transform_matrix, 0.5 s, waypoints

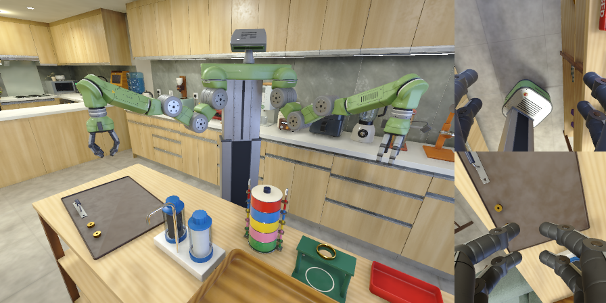R 374 -672 320, 0 1 -100, -32 95 1, 20, tips 19 -18 146, 18 18 146, -18 18 147, -18 -18 147. L 598 425 335, 0 0 -100, 60 -80 0, 115, tips 19 66 147, 18 -65 147, -18 -65 147, -18 65 147. Base. Camera 1241 -318 642, -92 15 -37, 16 99 1
right matrix: -0.947 -0.323 0.004 0.374 -0.323 0.946 0.009 -0.672 -0.007 0.007 -1.000 0.320; gripper: 0.020; thumb: 0.019 -0.018 0.146; index: 0.018 0.018 0.146; middle: -0.018 0.018 0.147; ring: -0.018 -0.018 0.147
left matrix: 0.803 0.595 0.001 0.598 0.595 -0.803 -0.001 0.425 0.000 0.001 -1.000 0.335; gripper: 0.115; thumb: 0.019 0.066 0.147; index: 0.018 -0.065 0.147; middle: -0.018 -0.065 0.147; ring: -0.018 0.065 0.147
base: 0.000 0.000 0.000

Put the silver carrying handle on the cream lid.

right matrix: -0.932 -0.363 0.001 0.225 -0.363 0.932 0.001 -0.779 -0.002 0.000 -1.000 0.335; index: 0.018 0.018 0.147
left ring: -0.018 0.065 0.146
